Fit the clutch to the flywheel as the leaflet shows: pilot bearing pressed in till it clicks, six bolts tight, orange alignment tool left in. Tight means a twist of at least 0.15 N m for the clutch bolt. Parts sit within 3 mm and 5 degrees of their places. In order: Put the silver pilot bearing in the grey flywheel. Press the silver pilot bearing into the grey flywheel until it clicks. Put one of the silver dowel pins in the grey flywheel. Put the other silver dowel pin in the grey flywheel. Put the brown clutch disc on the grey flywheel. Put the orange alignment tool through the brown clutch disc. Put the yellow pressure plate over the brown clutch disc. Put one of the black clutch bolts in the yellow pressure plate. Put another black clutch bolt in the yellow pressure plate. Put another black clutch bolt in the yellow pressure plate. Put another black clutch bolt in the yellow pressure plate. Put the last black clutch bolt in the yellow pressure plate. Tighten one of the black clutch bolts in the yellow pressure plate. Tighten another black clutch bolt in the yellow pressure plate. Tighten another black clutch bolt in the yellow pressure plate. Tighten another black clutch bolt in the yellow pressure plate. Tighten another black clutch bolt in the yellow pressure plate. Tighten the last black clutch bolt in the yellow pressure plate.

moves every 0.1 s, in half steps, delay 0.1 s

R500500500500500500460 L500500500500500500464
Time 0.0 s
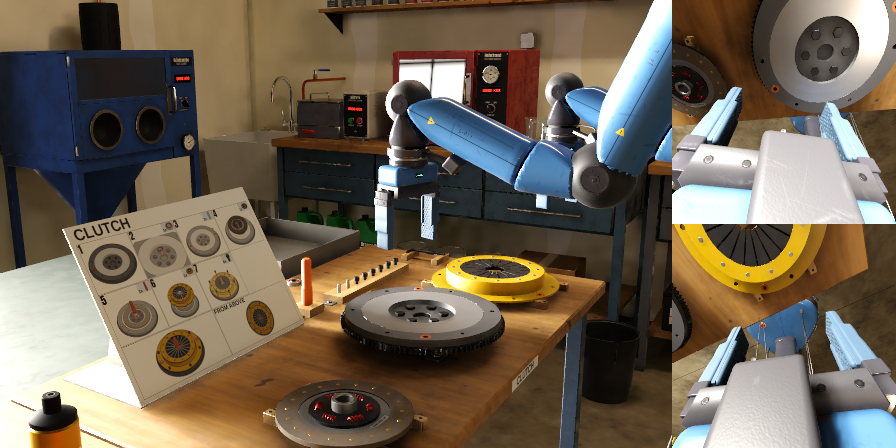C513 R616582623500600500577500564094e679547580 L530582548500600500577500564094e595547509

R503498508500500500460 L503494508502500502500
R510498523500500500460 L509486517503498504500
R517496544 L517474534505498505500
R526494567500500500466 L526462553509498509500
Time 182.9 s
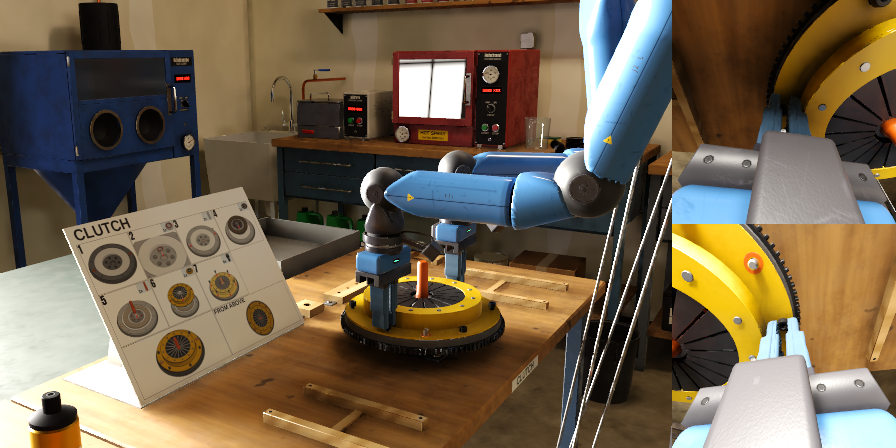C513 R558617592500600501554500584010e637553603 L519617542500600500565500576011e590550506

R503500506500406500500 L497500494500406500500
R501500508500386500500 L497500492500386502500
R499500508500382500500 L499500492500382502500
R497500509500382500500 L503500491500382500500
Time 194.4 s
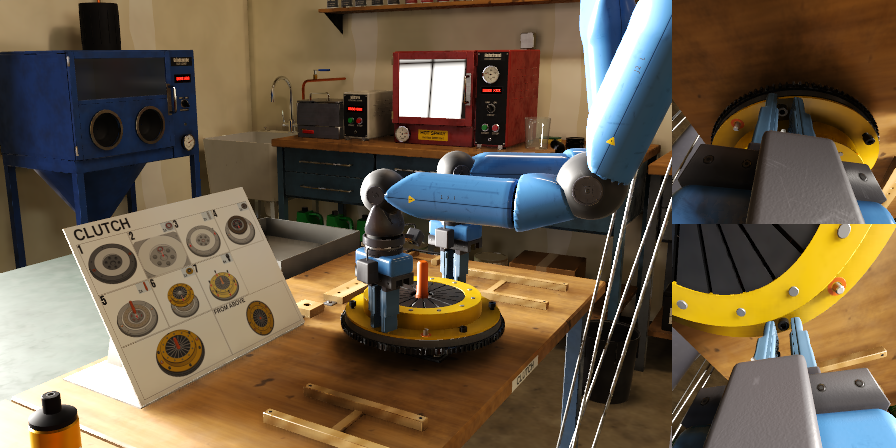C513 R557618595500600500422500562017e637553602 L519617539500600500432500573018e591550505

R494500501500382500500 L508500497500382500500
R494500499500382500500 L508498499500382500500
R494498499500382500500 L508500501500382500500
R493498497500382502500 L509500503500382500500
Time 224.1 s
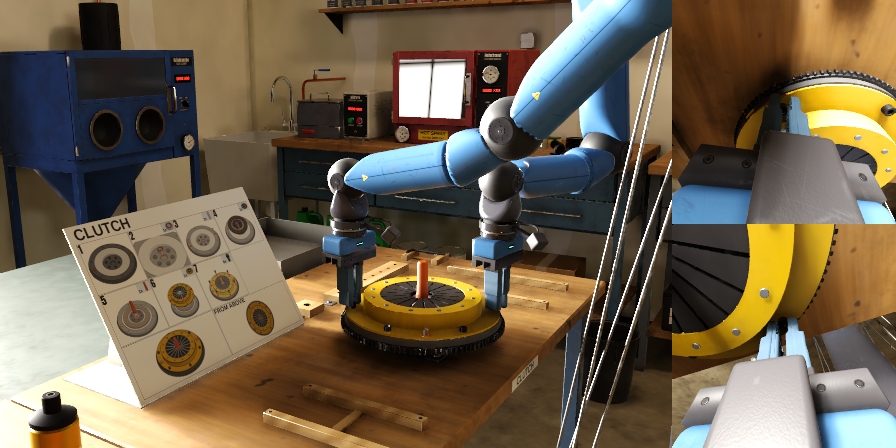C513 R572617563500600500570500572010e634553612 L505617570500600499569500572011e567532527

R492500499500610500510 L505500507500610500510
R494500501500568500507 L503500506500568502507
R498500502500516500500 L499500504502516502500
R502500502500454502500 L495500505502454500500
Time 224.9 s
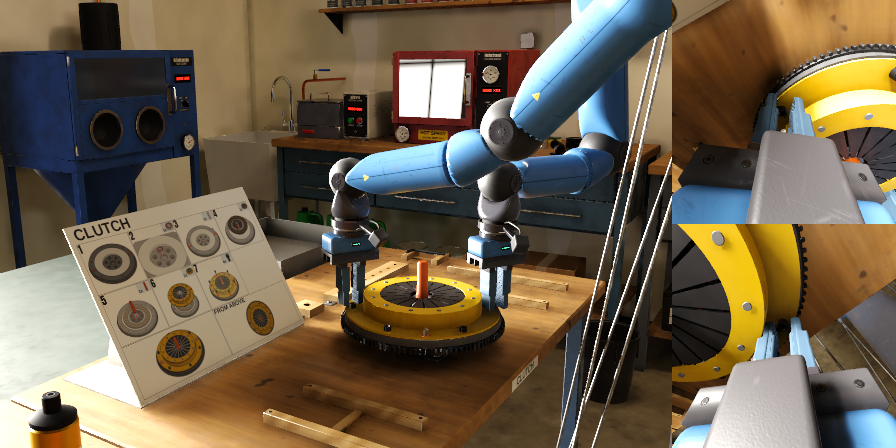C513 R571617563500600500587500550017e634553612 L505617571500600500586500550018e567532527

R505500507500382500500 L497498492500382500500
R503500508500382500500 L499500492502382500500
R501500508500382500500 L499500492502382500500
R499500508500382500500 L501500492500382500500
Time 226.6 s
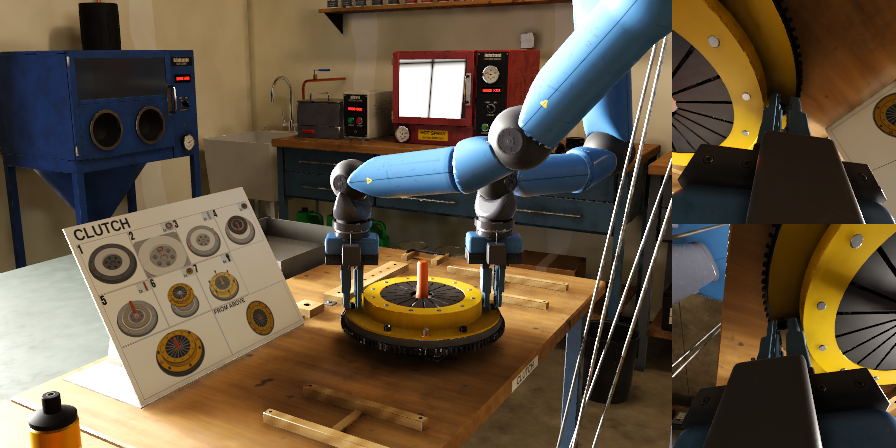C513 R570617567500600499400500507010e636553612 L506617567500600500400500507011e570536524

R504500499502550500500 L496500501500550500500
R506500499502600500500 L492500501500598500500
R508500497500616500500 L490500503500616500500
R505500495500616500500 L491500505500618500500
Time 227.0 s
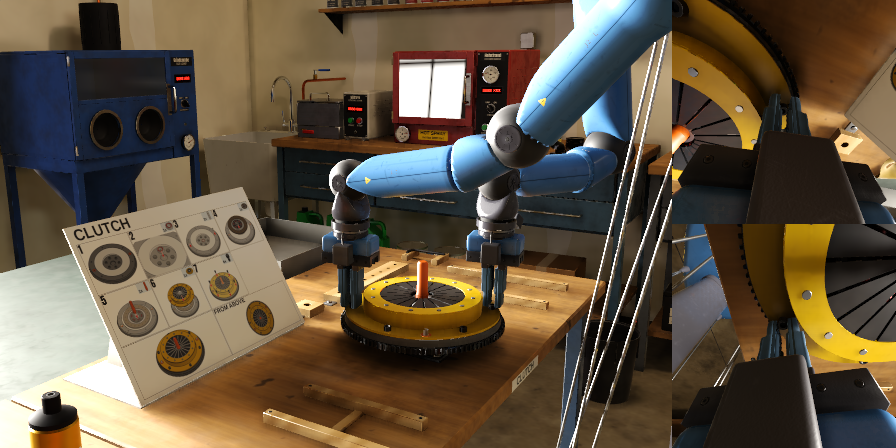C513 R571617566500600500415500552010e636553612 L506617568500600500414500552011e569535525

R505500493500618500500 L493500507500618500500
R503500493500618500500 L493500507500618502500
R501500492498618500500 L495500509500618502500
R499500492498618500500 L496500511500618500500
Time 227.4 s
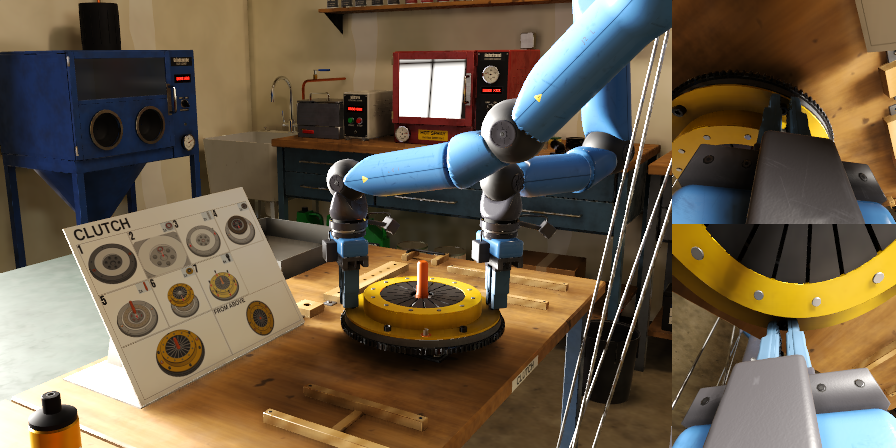C513 R572617565500600500487500599010e636553613 L505617569500600500487500599011e567533526

R497500492498618500500 L498500510500618500500
R495500493500618500500 L500500510502618502500
R495500495500618500500 L502500510502618502500
R493500495498618500500 L503500510502618500500
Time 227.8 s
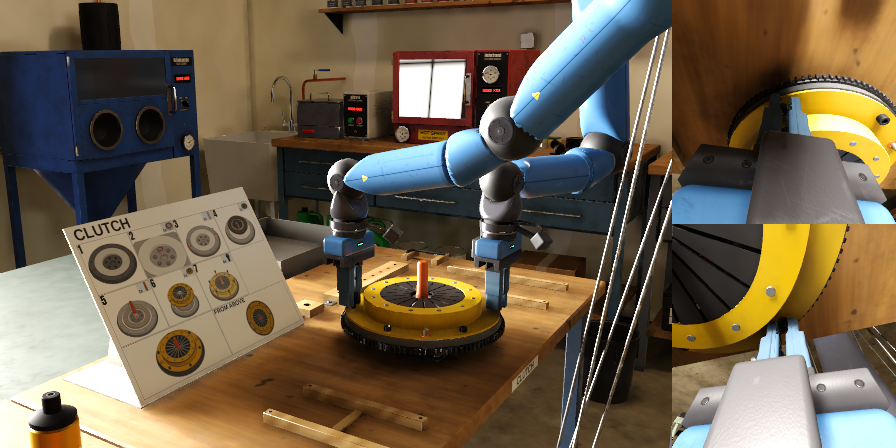C513 R572617563500600501561500579010e635553612 L505617570500600499561500579011e567532527

R491500497498618500500 L503500508500618500500
R492500499500610500510 L505500507502610502510
R494500501500568500507 L503498506502568502507
R498500502500516500500 L499498504500516500500
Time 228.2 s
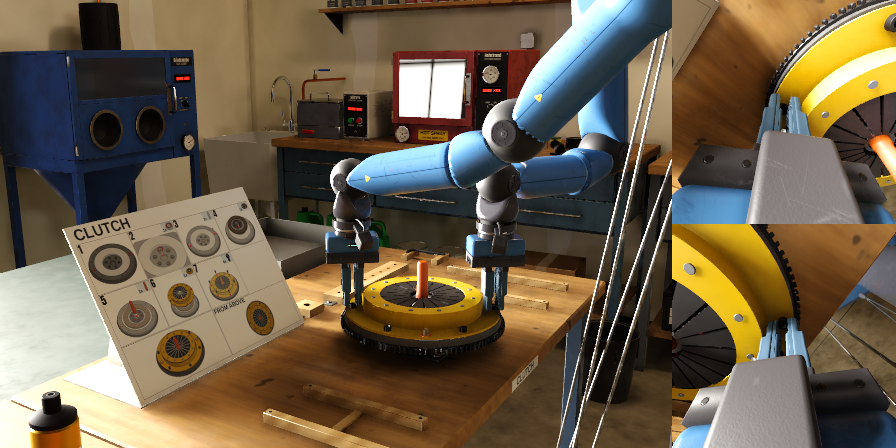C513 R570617563500600500600500498010e633553611 L507617571500600500600500498011e568533527

R504500501500454500500 L495498505500454500500
R504500501498406500500 L494500503502406500500
R507500503498386500500 L494500499502386500500
R507500505500382502500 L493500495500382500500
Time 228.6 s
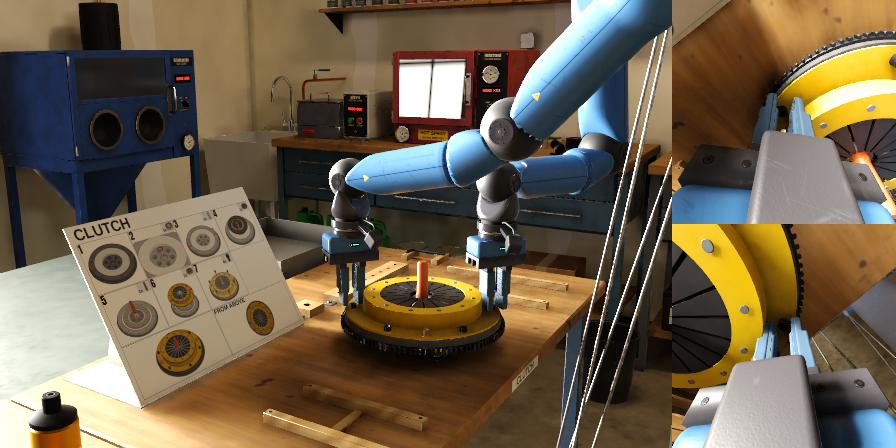C513 R571617563500600500592500540017e634553611 L506617571500600500592500540018e567532527

R507500505500380502500 L495498493500380500500
R505498505500382500500 L497498492500382500500
R503498508500382500500 L499500492500382500500
R501500508500382500500 L499500492500382500500
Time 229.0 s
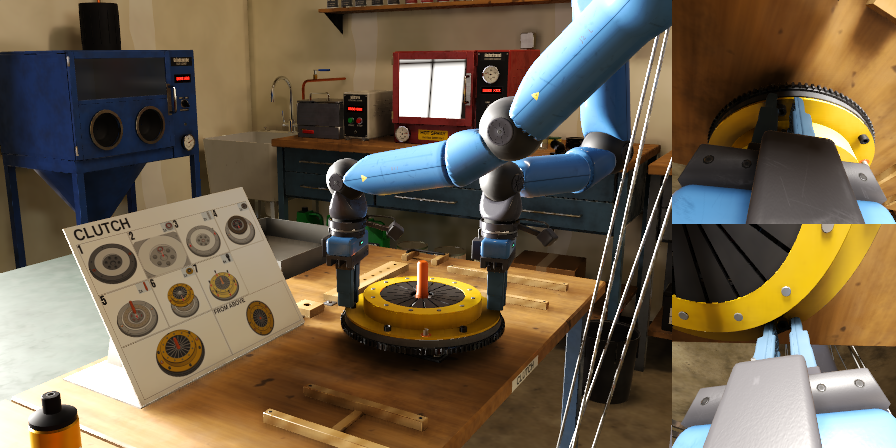C513 R572617564500600500526500597017e636553613 L505617570500600500526500597018e567532527

R499500508500382500500 L501500492500382500500
R497500507500382500500 L503500491500382500500
R495500507502382500500 L505500493500382500500
R495500505502382502500 L507500495500382500500
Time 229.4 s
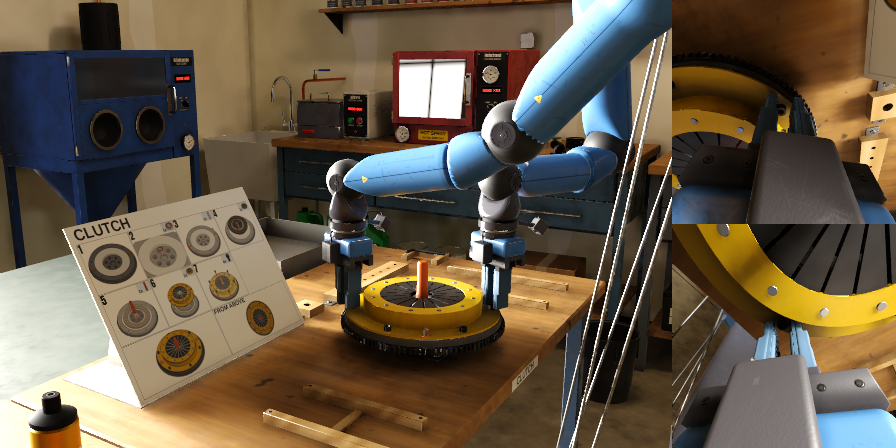C513 R572617566500600499441501580017e637552613 L505617568500600500440500580018e568533526

R494500503500382500500 L508500497500382500500
R492500503500390500482 L506498497502390500482
R494500503500432500500 L504500499500432500500
R500500500500484500500 L502502500500484500500
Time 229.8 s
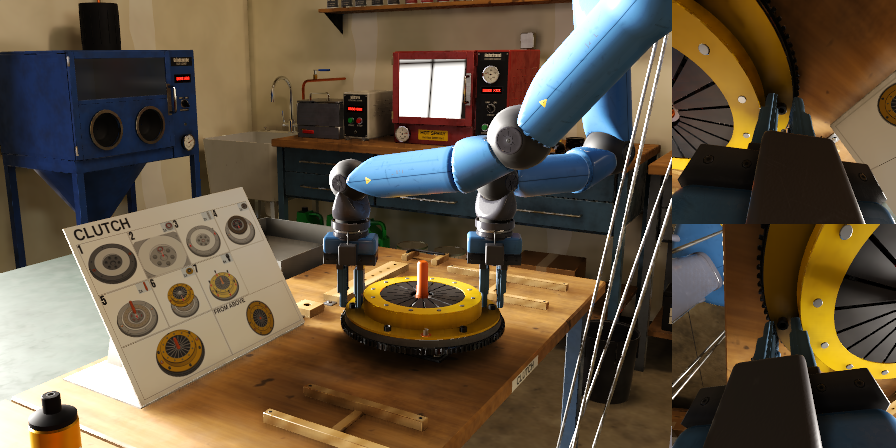C513 R570618567500600500401500511017e636553612 L506617567500600500401500511018e569535524

R504500497500546500500 L498500502500546500500
R506500497500594500500 L492498501500594502500
R507500495500614500500 L490498503500614500500
R505500495500618500500 L491498505500618500500
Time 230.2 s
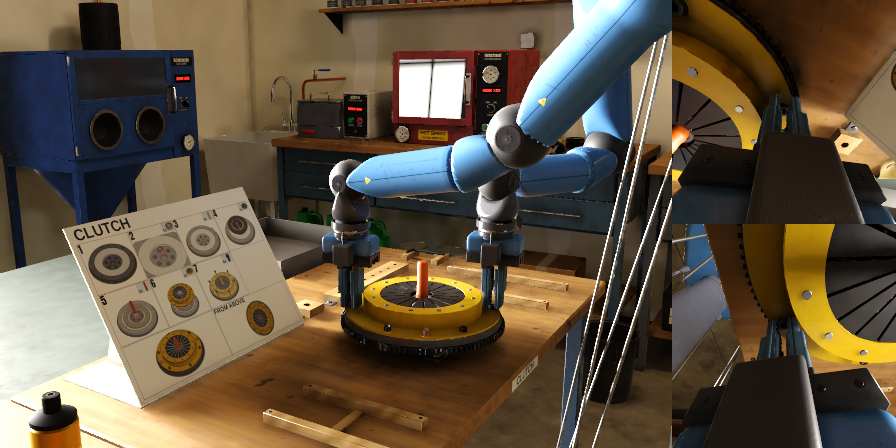C513 R571618566500600500415500552010e636553612 L506617568500600500414500552011e569535525

R505500493500618500500 L491498507500618502500
R503500491500618500500 L493498507502618502500
R501500492498618500500 L493498509502618500500
R499500492498618500500 L495498509500618500500
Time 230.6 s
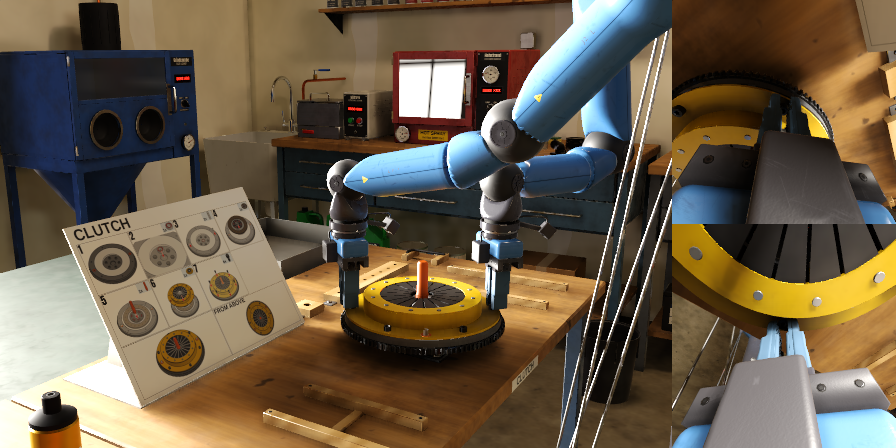C513 R572618565500600500487500599010e636553613 L505617569500600500487500599011e567533526

R497500492500618500500 L498498510500618502500
R495500495500618500500 L500498510502618502500
R493500495500618500500 L502498510502618502500
R493500497500618500500 L502498510500618502500
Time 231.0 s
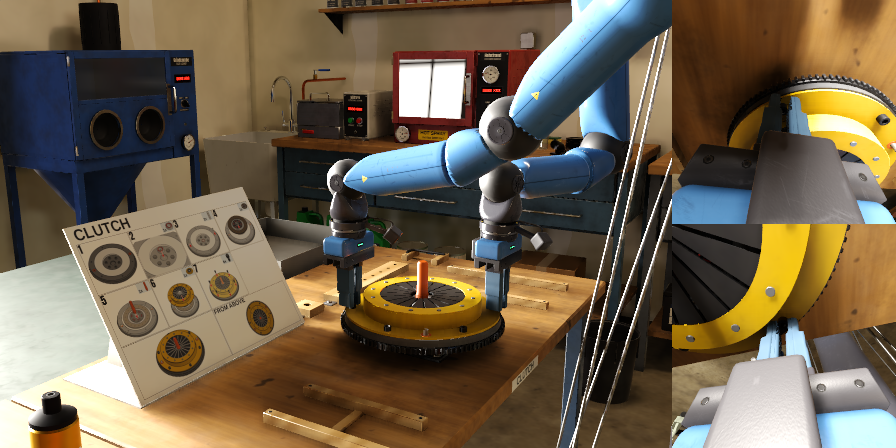C513 R572618563500600500561500579010e635553612 L505617570501600500561500579011e567532527

R492500499500618500500 L503498508500618502500
R492500499500610500510 L505498507502610500510
R494498501500568500507 L503498506502568500507
R498498502500524500500 L499498506502524502500
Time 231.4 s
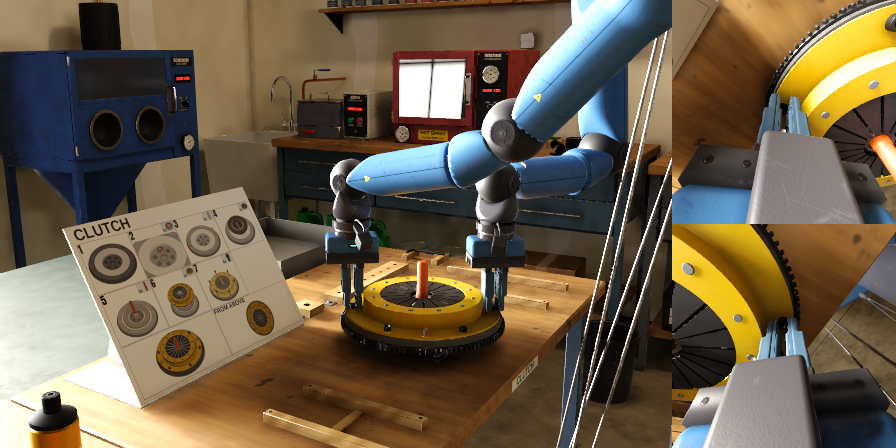C513 R570618562501600500600499498010e634553611 L507618571501600500600499498011e568533527

hold
hold
hold
hold
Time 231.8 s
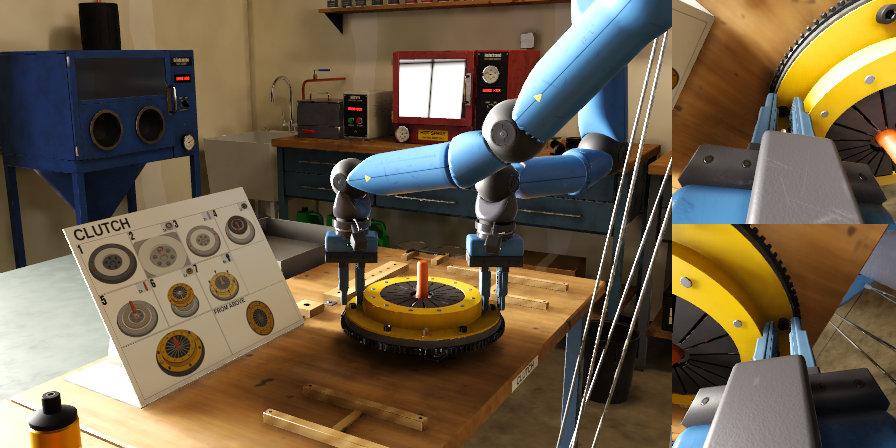C513 R570617563500600500600499493017e634553611 L506617572500600500600500494018e568533527

hold
hold
hold
R504500501500450502500 L498500498500450500500
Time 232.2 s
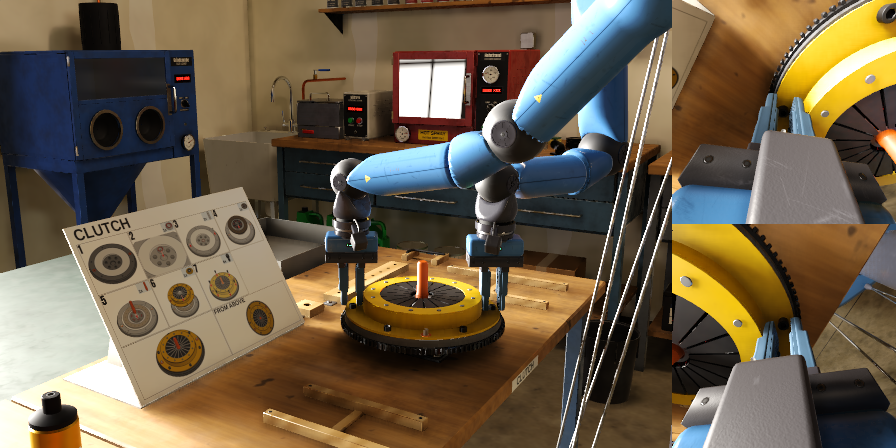C513 R570617563500600500600500494017e634553611 L506617572500600500600500494018e568533527

R506500501500400502500 L494500499500400498500
R507500503500384500500 L493498497500384498500
R507500503500382500500 L493498495500384500500
R507500505500382500500 L495500493500382500500
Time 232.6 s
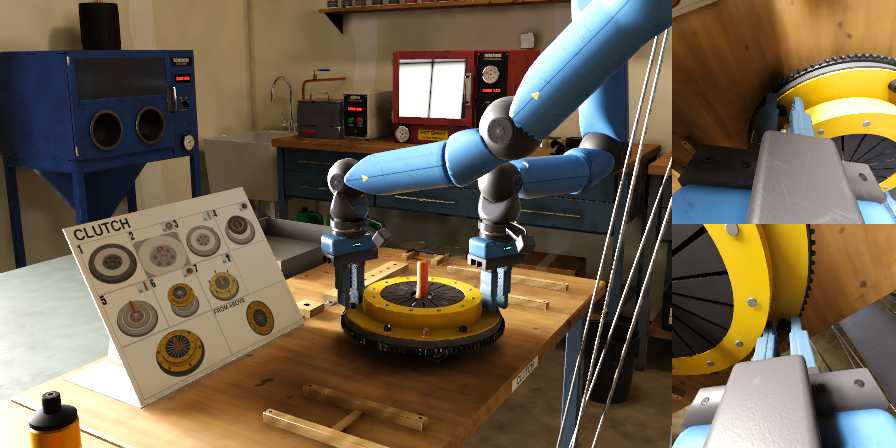C513 R571618563500600500580500559017e634553612 L505617571500600500580500560018e567532527

R505498507500382500500 L495500493500382500500
R503498508500382500500 L497498492500382500500
R501500508500382500500 L499498492500382500500
R499500506500382500500 L503500491500382500500
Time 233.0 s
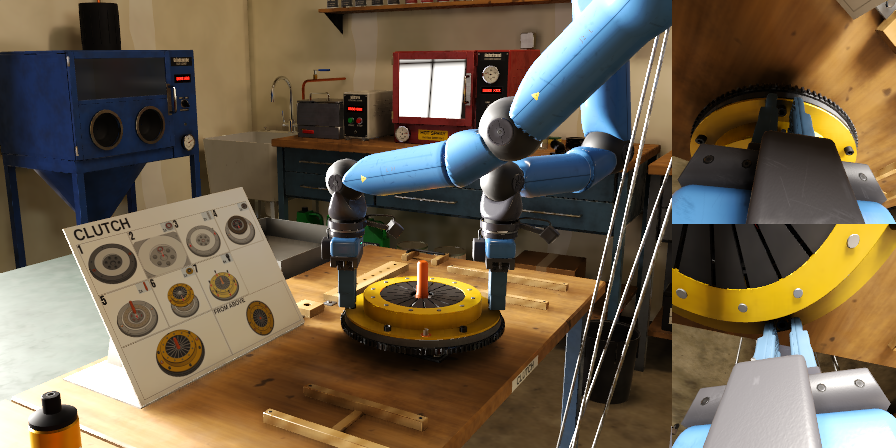C513 R572617565500600500503500600017e636553613 L504617569500600500503500600018e567532527

R497500507500382500500 L503500493500382500500
R495500507502382500500 L505500493500382500500
R495500505502382500500 L507500495500382500500
R492500503500382500500 L509500495500382500500
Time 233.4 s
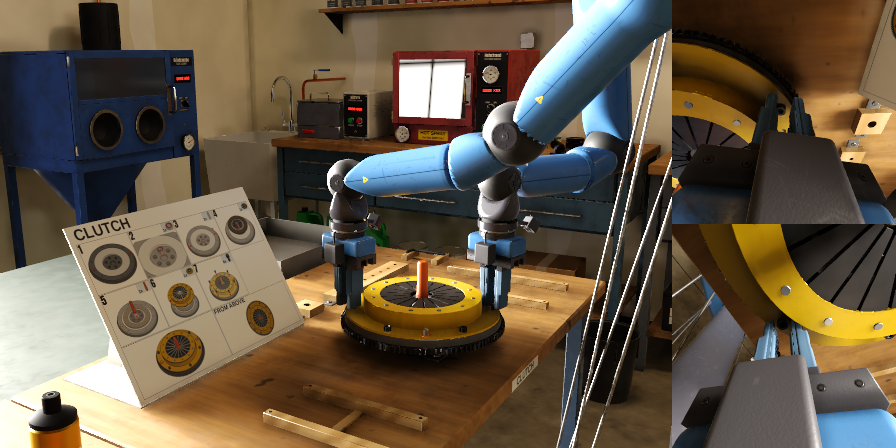C513 R571618566500600500424500565017e637553613 L505617568500600500424500565018e568534525

R492500503500390500482 L506498499502390500482
R496500501500432500500 L504500499502432500500
R500500500500484500500 L502502500500484500500
R504500499500540500500 L498502500500540500500
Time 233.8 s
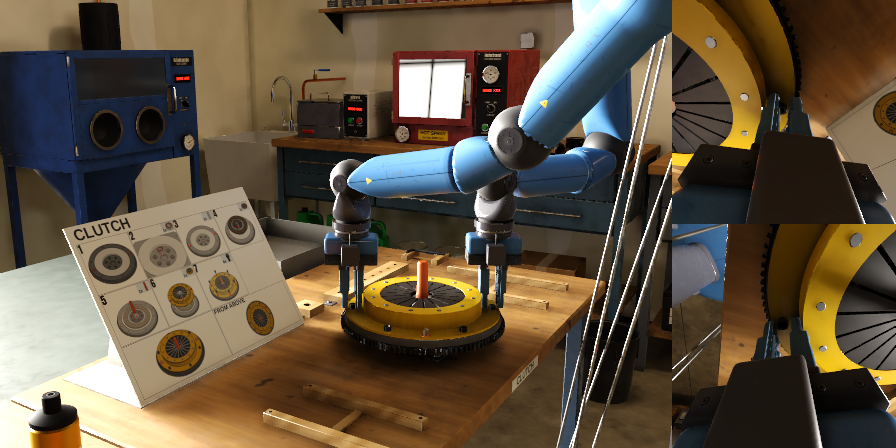C513 R570618567500600500400500508012e636553612 L506617567500600500400500508011e570535524

R506500499500584500500 L492500501500584500500
R506500497500602500500 L492500503500602500500
R506500497500604500500 L490500503500606502500
R505500495500606500500 L493500505500608502500
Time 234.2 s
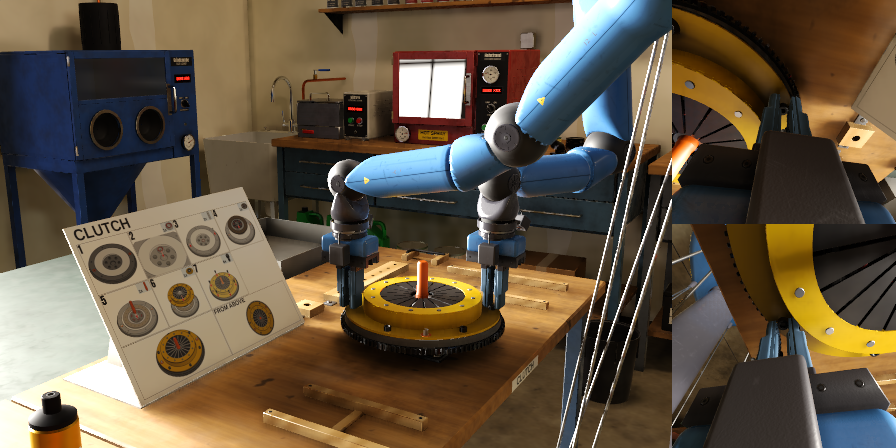C513 R571618566500600500423500563012e636553612 L506617568501600500422500563012e568534525

R503500493500606500500 L493500507500606502500
R501500494500606498500 L495500509500606500500
R501500494500606498500 L497500509500606500500
R499500494500606500500 L500500510500604502500
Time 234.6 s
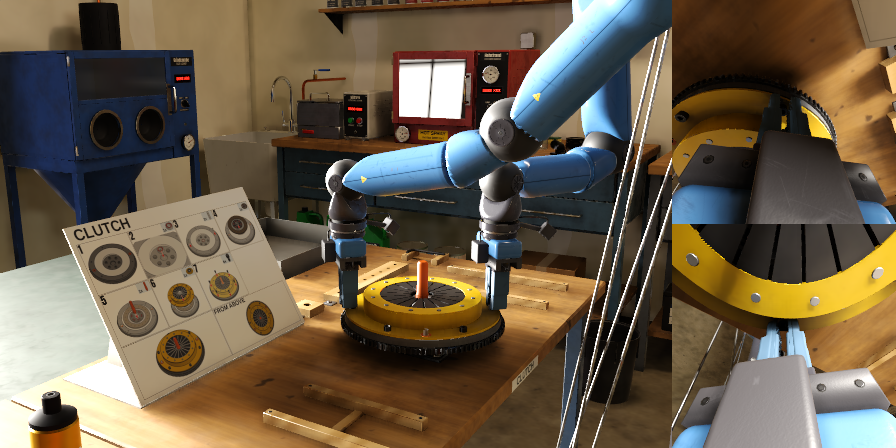C513 R572618565500600500491500600011e636553613 L505617569500600500491500600011e567533526

R499500494500606500500 L502500510500606502500
R497500494500606500500 L502500510500606500500
R497500494500598500500 L503500508500598500500
R497498496498560500500 L503500506500560500500
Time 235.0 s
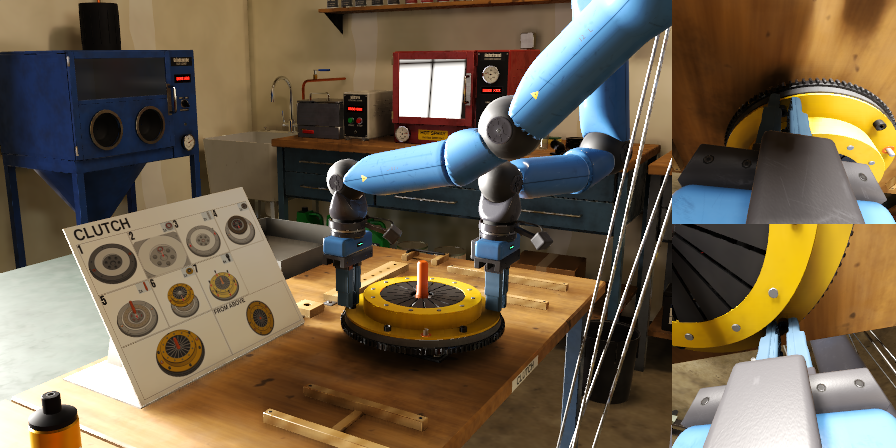C513 R572618563500600500565499576011e635553612 L505617571500600500565500576012e566532527

R500498498498522500500 L502500502500522500500
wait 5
R502498500
hold
hold
R500498498500528500500 L502500502500528500500
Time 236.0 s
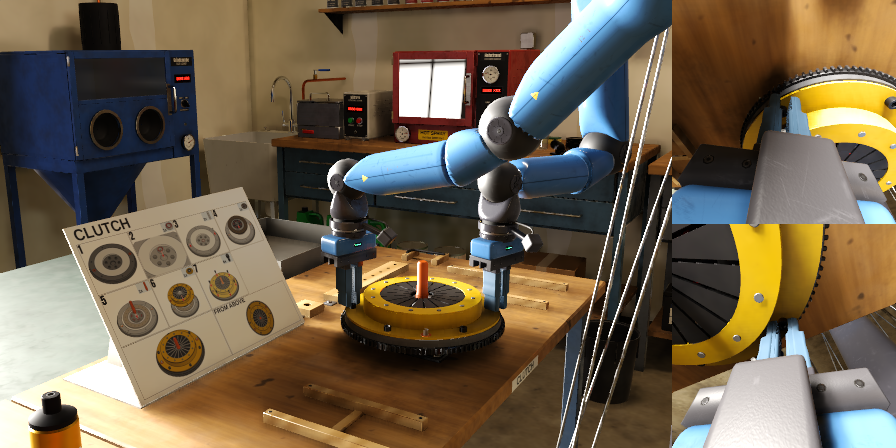C513 R571618563500600500577500563010e635553612 L505617571500600500577500563011e567532527

R497498496500558500500 L504500501500558500500
R498498498500568500500 L506500501500570500500
R496498499500564500500 L504500501500564500500
R498498500502542500500 L502500502500540500500
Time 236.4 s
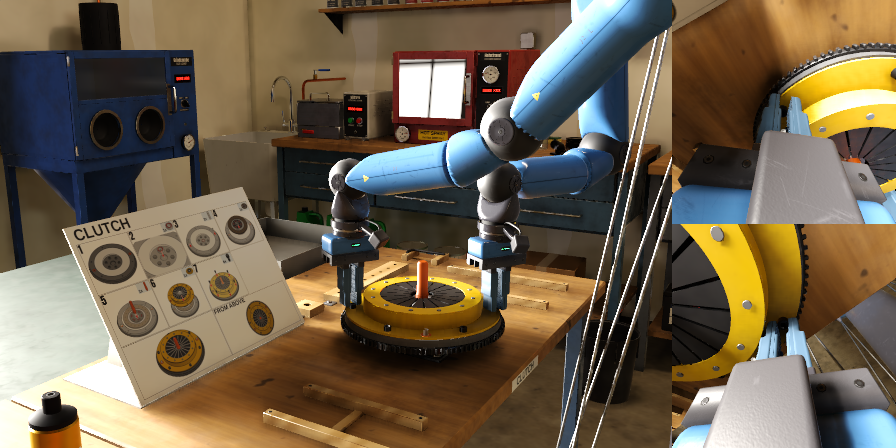C513 R571618563500600499594500534012e634553612 L506617571500600500594500534012e567533527

hold
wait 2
R502498500500500500510 L500500500500500500510
R502498500500500500505 L500500500500500500506
hold
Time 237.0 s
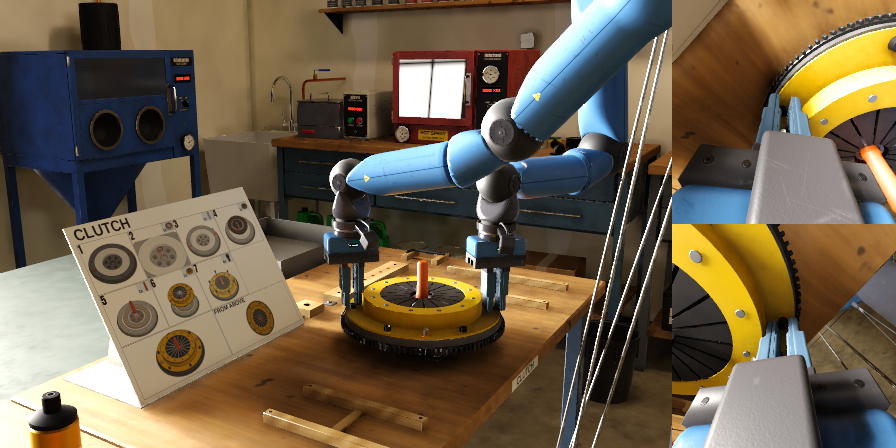C513 R570618563500600500599500517012e634553611 L506617571500600500599500517012e568533527

hold
R500498500
hold
R500490500 L500490500
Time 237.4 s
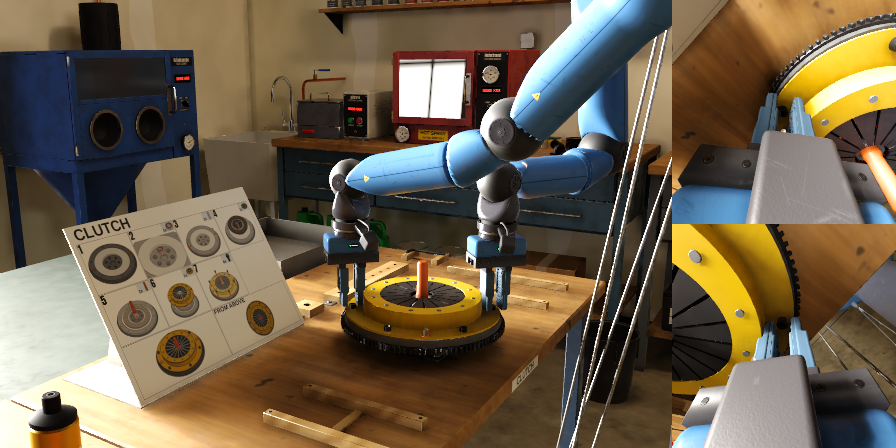C513 R571617563500600500599500517017e634553612 L506618571500600500599500517018e567532527

R500474500 L500476500
R500454502 L502456498
R501436504500498500500 L501438496
R493436523500486500500 L503436477500488500500
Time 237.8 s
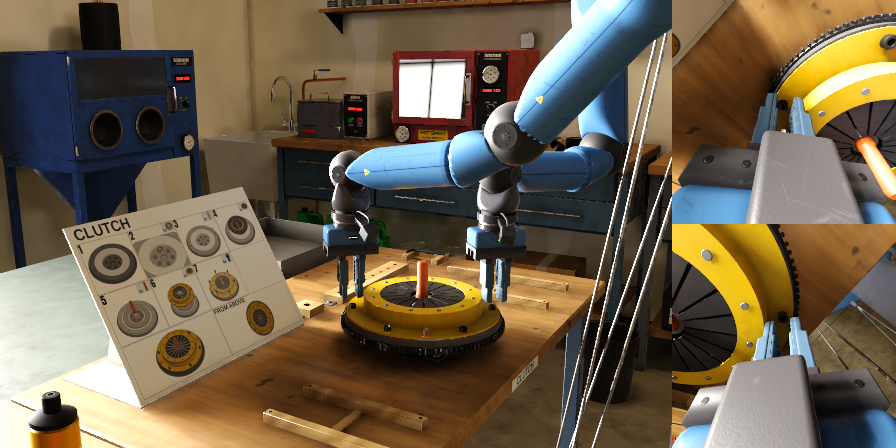C513 R570612563500600500599500517017e634553612 L506612571500600500599500517018e569534526

R484452557500468500500 L508450446500468500500
R478470584502456500500 L512468419500450498500
R474484597502448500500 L514482405500442498500
R473490601502444500500 L515490399500438500500
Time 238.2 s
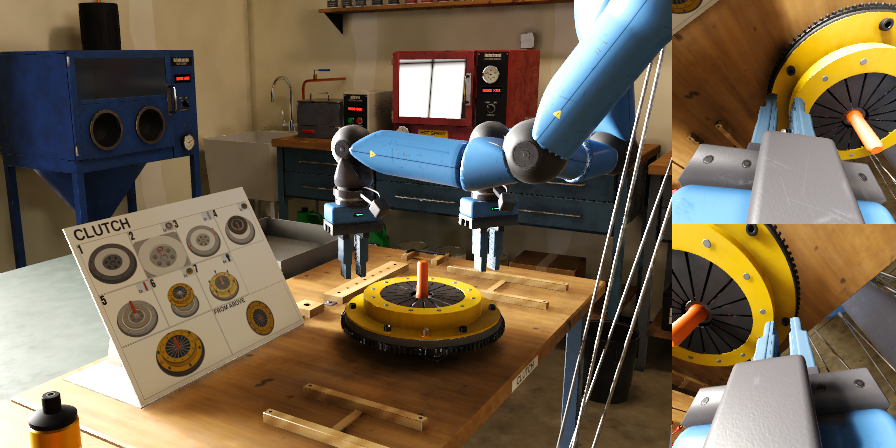C513 R568601574500600499593500537017e639552610 L507601561500600500593500538018e575541518

R473492601502444502500 L515494397500438500500
R471492602502444502500 L515494397500438498500
R471494603502444500500 L515492397498438498500
R473494603502446500500 L513492401498440498500
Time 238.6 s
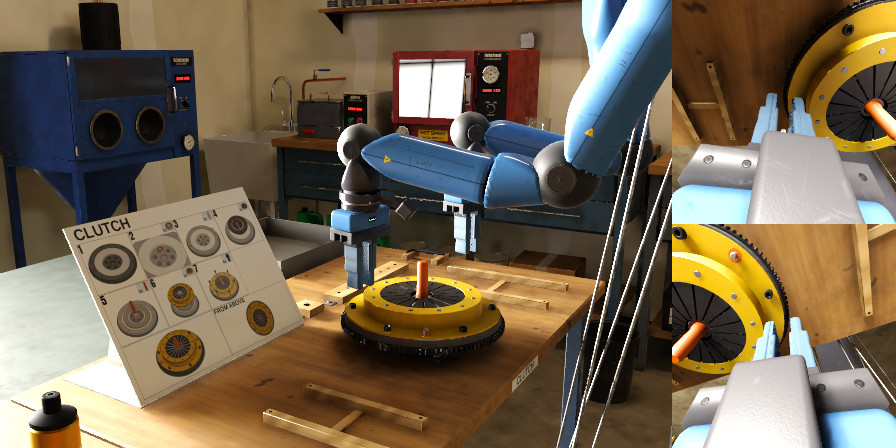C513 R562599596500600499570501572017e641552602 L510599539500600501566500575018e583547507

R472492597502448500500 L512494407500442500500
R478494582502456500500 L511494424500452500500
R485496559502468500500 L508496446498468498500
R491498536502482502500 L505498469498482498500
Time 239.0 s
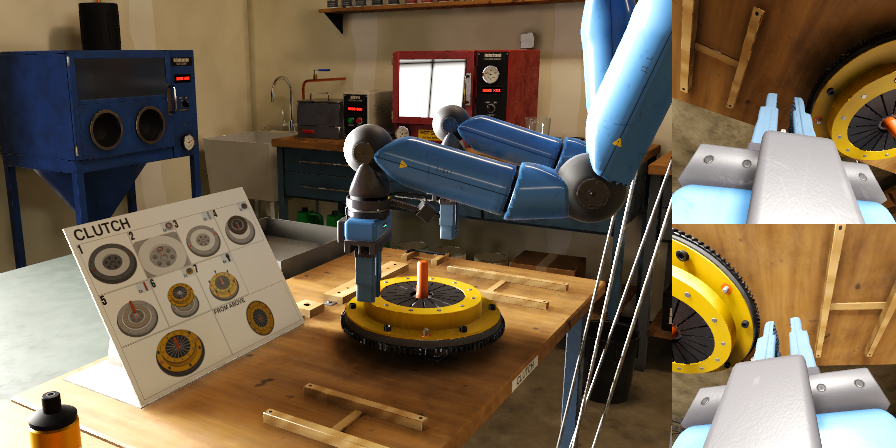C513 R557597616500600499539501592017e633554597 L512597519500600501529499596018e589550499

R496500517 L502498488
R499500504502498500500 L500498498500498500500
hold
L500500500
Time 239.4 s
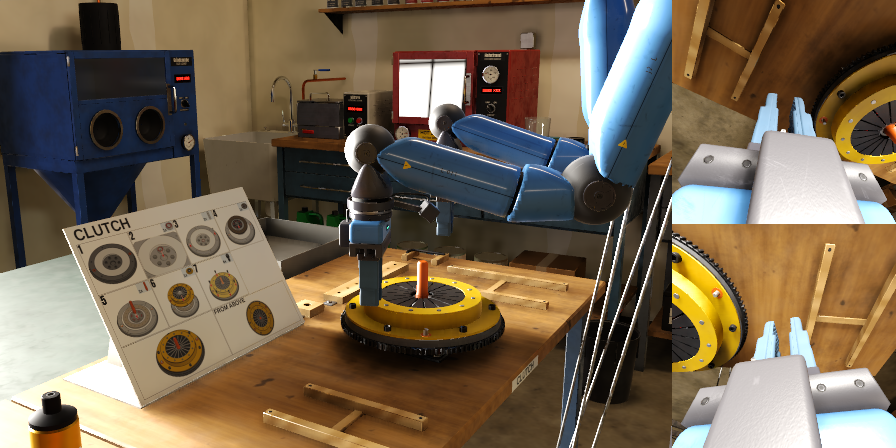C513 R556597621500600499531501595017e631554597 L512597515500600500521500598018e589551498

hold
hold
R498502500
hold
R500500500
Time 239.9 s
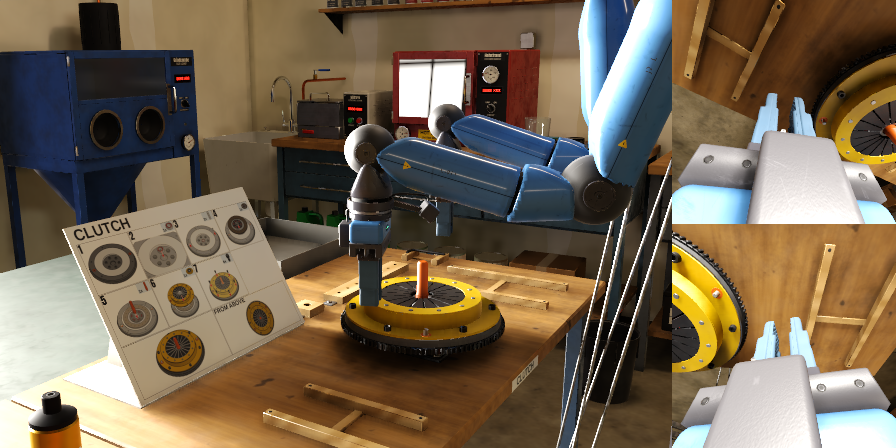C513 R556597621500600500531500595017e631554597 L512597515500600500521500598018e589551498

hold
hold
hold
hold
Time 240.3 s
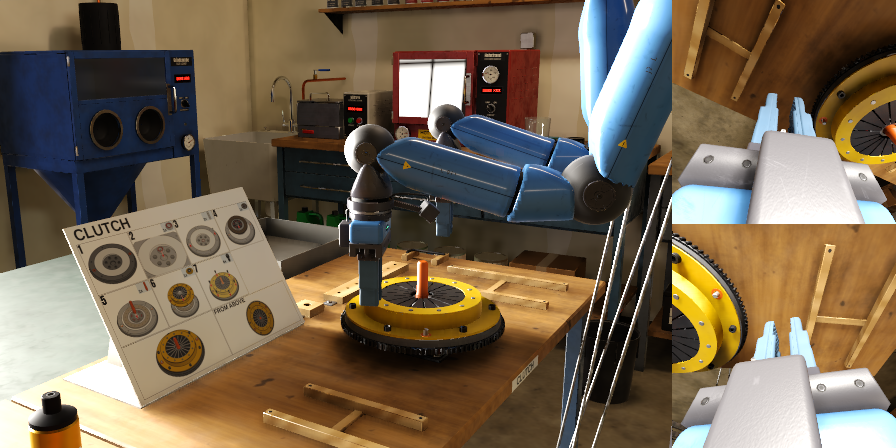C513 R556597621500600500531500595017e631554597 L512597515500600500521500598018e589551498

hold
hold
hold
hold
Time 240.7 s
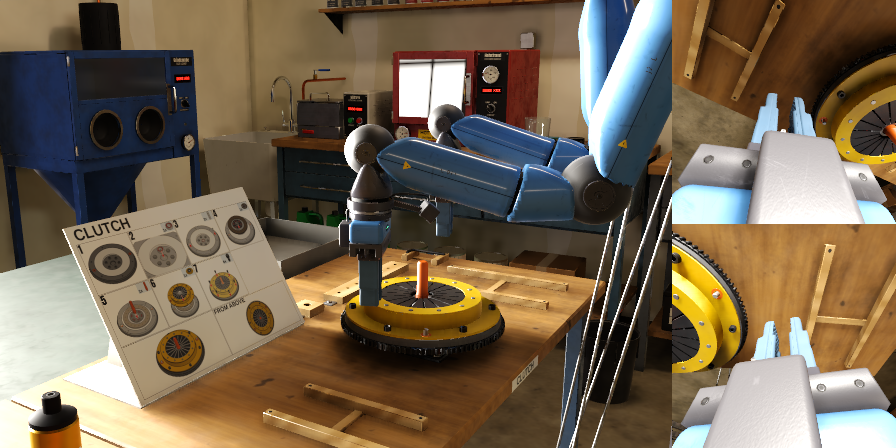C513 R556597621500600500531500595017e631554597 L512597515500600500521500598018e589551498

done
